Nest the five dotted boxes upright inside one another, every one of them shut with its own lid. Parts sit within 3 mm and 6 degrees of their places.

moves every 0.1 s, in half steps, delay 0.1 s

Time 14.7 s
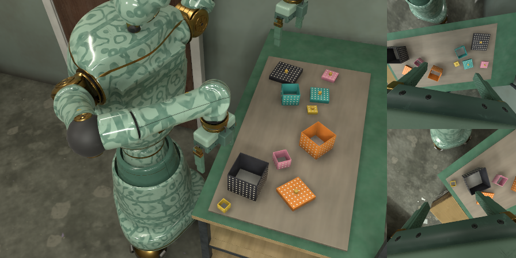C548 R501720418500600500567500574110e434662391 L563700521499600500567501575110e529642584

hold
R500506500 L500506500e507512501
R500522500e505524493 L502522499e512530503
R502540499e507540488 L502538499e514546502
R501548497501500502500e508546485 L502546499e518558505
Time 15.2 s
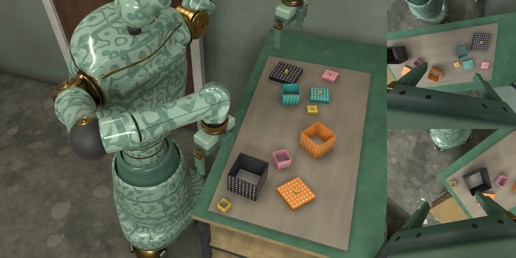C548 R501725417500600500567500574110e435667390 L563705521499600500567501575110e531648585

R499546498e506546486 L500546500e525570510
R499536503e505540487 L499538503e515558508
R497520504499500498500e502532490 L500522504499498498500e500542504
Re499516494 L497506504e497526504
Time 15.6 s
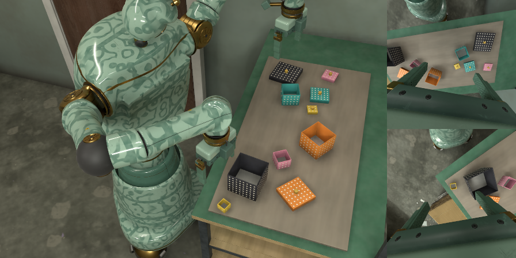C548 R501734417500600500567500574110e436676387 L564713521499600500566501575110e534660587

R496498502 Le498508501
hold
hold
hold
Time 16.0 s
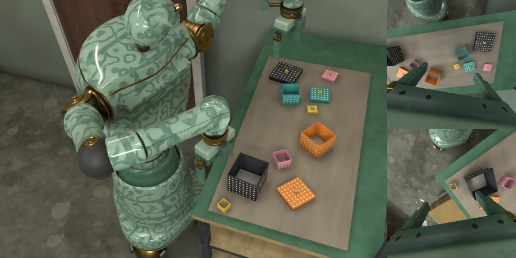C548 R501733418500600500567500574110e436676386 L563713521500600500566501575110e533661587

R492500493500504500500 L504508489500502500493
R481500487500510500500 L509518478500504500473
R465500479500520500500 L519532457500506500500
R451500468500528500500 L530546437500508500477
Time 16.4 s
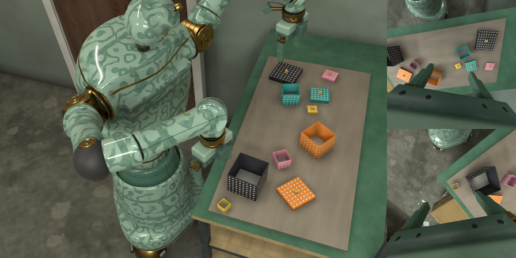C548 R497733415500600500573500568110e431677384 L566717516499600500568500573083e537661582

R443502461500532500500 L535556425500510500500
R438500459500536500500 L537562420498512501486
R435500458500538500500 L537564416497512499500
R435500458501536502500 L539562415497512499500e552530419
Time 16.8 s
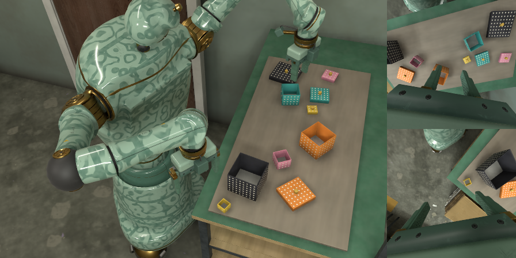C548 R485734407500600500587500550110e420678381 L573728501499600501573500568046e545661569

R433500457501536502500 L540564417497512499500e555548420
R435500458498536501500 L541564418497510499500e549556426
R435500458498538501500 L539562419497510499500e547570427
R435500458500538500500 L534556428499510498500e539572433
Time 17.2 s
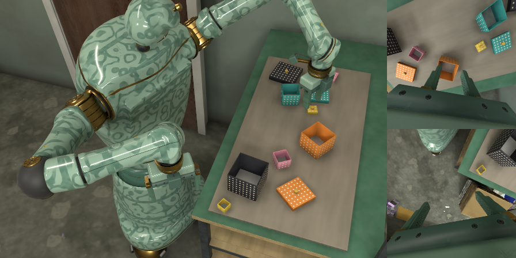C548 R469734396500600500598500520110e399682379 L583744481499600501579500561046e559674547

R433500457501536502500 L527556445499508498500e524556449
R435500458501536502500 L517550465497506499500
R440500462500536500500 L507536483
R445504464498532501500 L502524495
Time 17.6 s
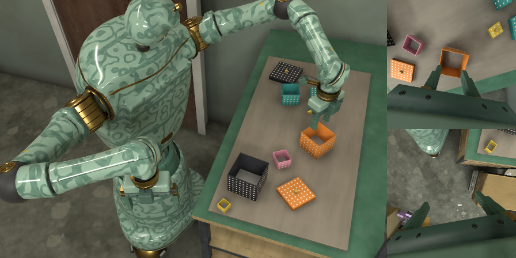C548 R455734387501600501600499492110e384688381 L587755472499600501582501557046e563683538

R458514472499524503500
R472522483499514503500 L500502500499500498500
R487522491498506501500
R495518498500502500500
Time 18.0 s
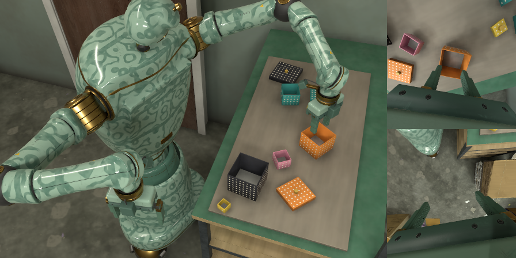C548 R449738383500600500598500479110e377693382 L587756472500600500582500557046e563683538

R498510501
hold
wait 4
L499498503
hold
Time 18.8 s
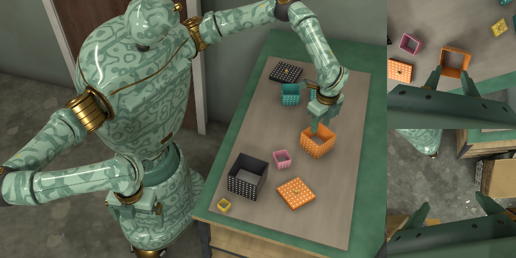C548 R449740383500600500598500479110e377693382 L587756472500600500582500557046e563683538

hold
hold
L501508502
L504518503
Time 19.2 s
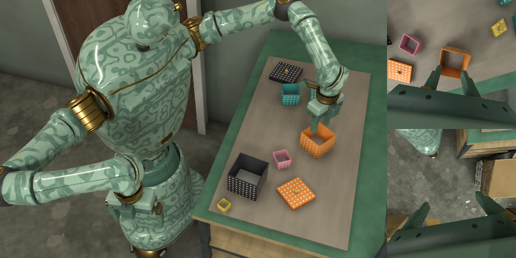C548 R449740383500600500598500479110e377693382 L587757473500600500582500557046e563683538

L504532505
L504542505
L502538504
L501528502
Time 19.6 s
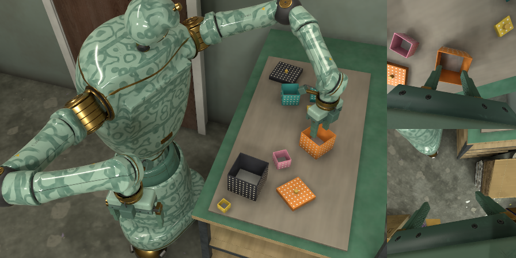C548 R449740383500600500598500479110e377693382 L589765473500600501582500557046e564687537

L498520501
L498514501
hold
L500500500500498500515
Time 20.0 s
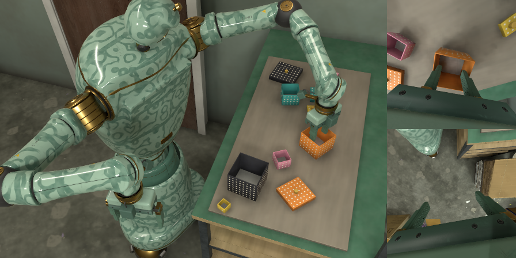C548 R449740383500600500598500479110e377693382 L588768473500600500582500557046e564689537

hold
hold
L498500501
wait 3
Le504516509
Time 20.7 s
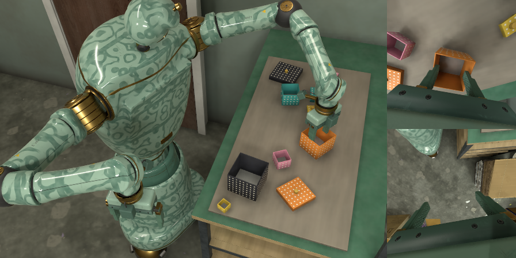C548 R449740383500600500598500479110e377693382 L588768473500600501582500558057e564688537

Le508532516
L501498502e507534519
L501498502498500501500e508540516
Le507540514
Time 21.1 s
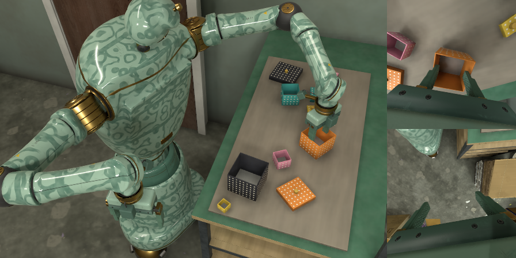C548 R449740383500600500598500479110e377693382 L588768473500600500582500557057e566696540

Le505538511
L501498502
L501498502499500498500
hold
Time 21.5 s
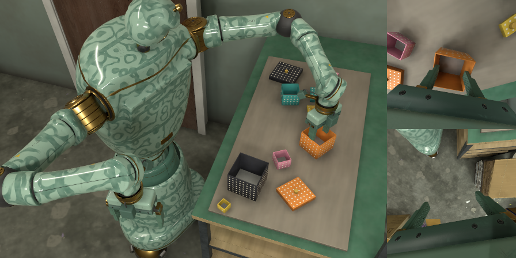C548 R449740383500600500598500479110e377693382 L588768473500600500582500557057e567701541

hold
hold
L498486501
L498470501
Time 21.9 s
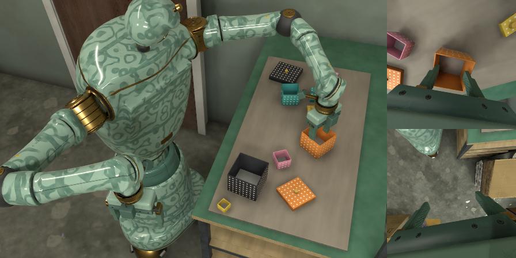C548 R449740383500600500598500479110e377694382 L588767473500600500582500557057e567700542

L498448501e494454496
L496426502e489434496
L489408510500502500500e488442512
L481408525500506500500
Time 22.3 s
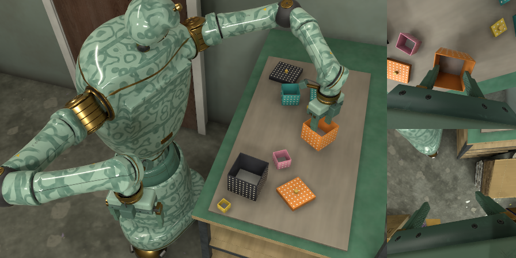C548 R449740382500600500598500479110e377693382 L587752474500600499582500557057e565689543

L468424544500516500500
L452444561502528499500
L442460572502534499500
L438468579503536501500e484504583
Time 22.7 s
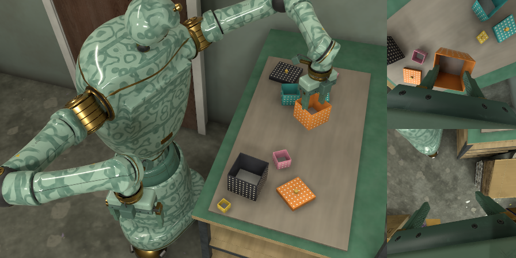C548 R449740383500600500598500479110e377693382 L580740484501600499590500544057e563684552

L438474579503534501500e483516581
L442476574502530499500
L451480564502526499500
L458484551501522502500
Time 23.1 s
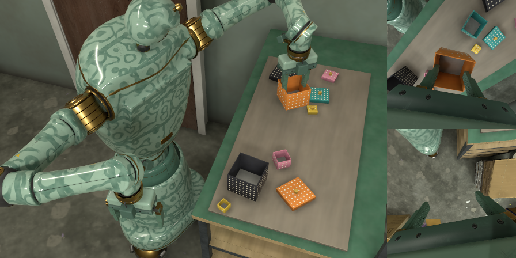C548 R449740383500600500598500479110e377693382 L565734501501600499598499519057e557686573

L473488535501514502500
L484494521503508501500
L492498511
hold
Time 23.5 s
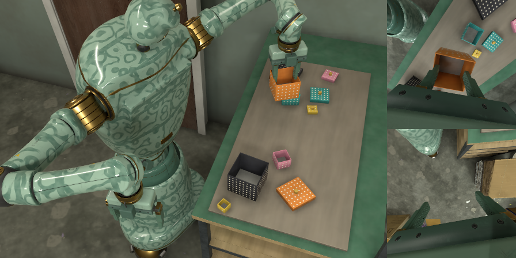C548 R449740383500600500598500479110e377693382 L561732506500600500599500512057e555687578

hold
L500498500
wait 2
L500498504
L503498510500498500500
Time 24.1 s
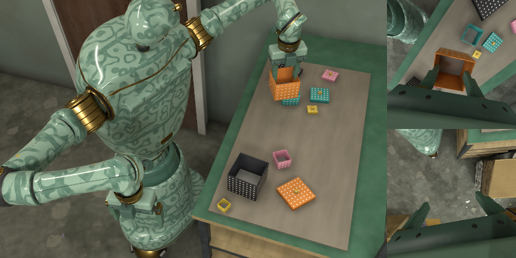C548 R449740383500600500598500479110e377693382 L561732507500600500599500512057e555687578

L506498513499496498500
L508496516499494498500
L507496519500492500500e490498516
L509498523500492500500e487496519
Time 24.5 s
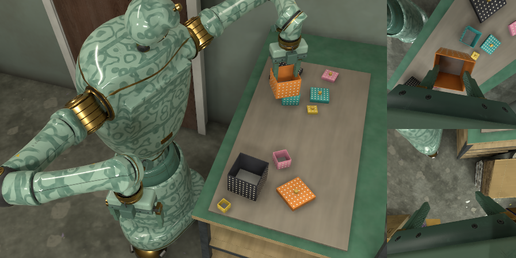C548 R449740383500600500598500479110e377693382 L563732510500600500599500516057e554688581

L508498525497490499500e484500523
L507498528497490499500e483502528
L507500528498490501500e484508527
L507502528496490502500e485512525
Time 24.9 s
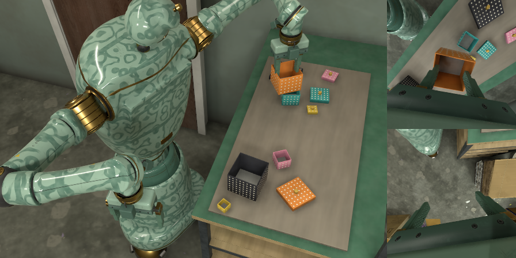C548 R449740383500600500598500479110e377693382 L564732515501600498597500523057e550689587

L506506526495488504500e484516527
L501506526495488504500e484520527
L500510522494490505500e485524525
L497512517492492506500e488530521
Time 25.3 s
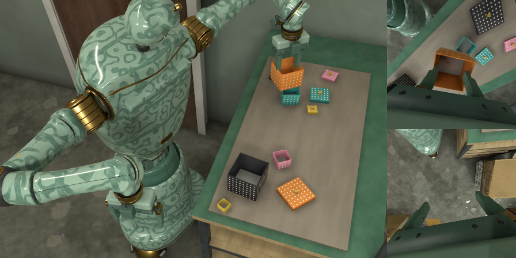C548 R449740383500600500598500479110e377693382 L565733520498600495595503530057e548692591

L494514512492494506500e491534518
L491516504491496509500e493534512
L489516496491498509500e497536508
L486516489491502509500e502538504
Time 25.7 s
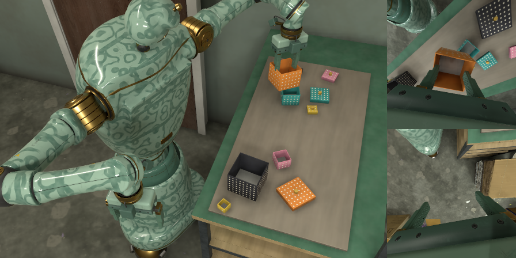C548 R449740383500600500598500479110e377693382 L564737522492599487593512534057e546702596

L482516482491504509500
L482516476490506507500
L480512467490510507500
L478510464492512506500e528570466
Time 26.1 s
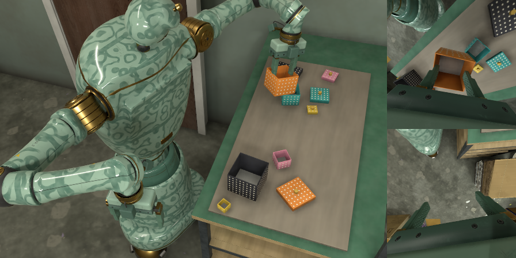C548 R449740383500600500598500479110e377693382 L560741517485597480593520529057e546701595

Re500500500 L476506460494514505500e525532474
L471492454491516504500
L461496448490522503500
L456510437493526503500
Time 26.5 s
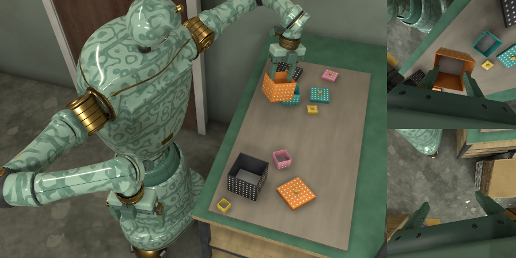C548 R449739382500600500598500479110e377693382 L558740512483596479595522523057e548701593

L459504429495528503500
L460498435497528499500
L470492461502522495500
L479488475505518491500
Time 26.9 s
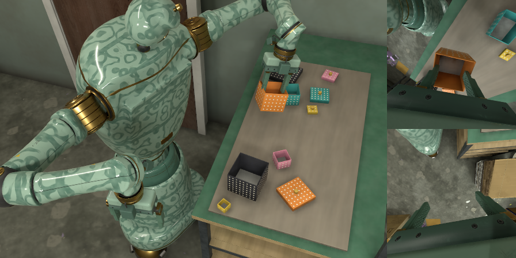C548 R449740382500600500598500479110e377693382 L551741501479596481597522506057e555701583

L482490477505516491500
L486492480506514490500
L489492486507512488500
L490490489507510488500
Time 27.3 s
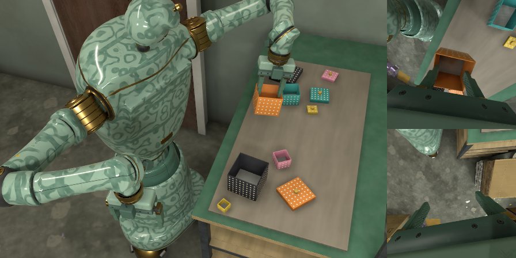C548 R449740382500600500598500479110e377693382 L547739495485598488599514494057e560696572

L494490492508510489500e519544457
L497492495506508490500e519540460
L501496497506506490500e507498477
R498498501 L499490498506504490500
